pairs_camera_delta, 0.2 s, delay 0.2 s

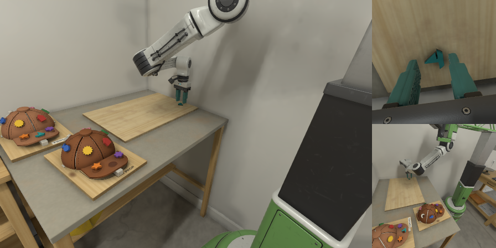R -30 -148 1148, -9 88 47, -79 -35 51, 42. Base. Camera 1304, 8 -88 -47

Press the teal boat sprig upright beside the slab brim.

position x=-1 y=+16 z=+9
